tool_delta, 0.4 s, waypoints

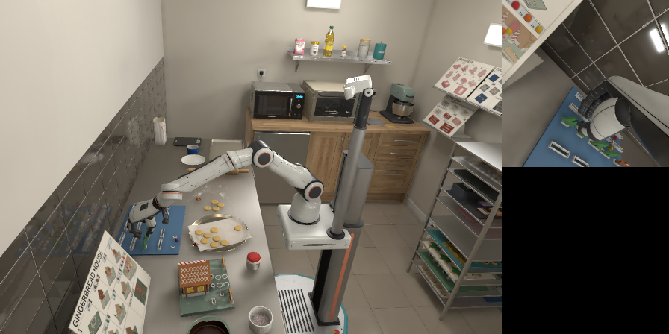R -429 1003 1210, -6 97 24, -99 -4 -10, 17, tips 21 48 177, 34 86 178, 9 86 178, -14 57 94, -30 56 84. Base. Camera 1100, 3 46 89, 100 -6 0

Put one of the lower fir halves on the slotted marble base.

R513498550500500500501t500501500i500500500m500500500r500500499l500500500 B500500500
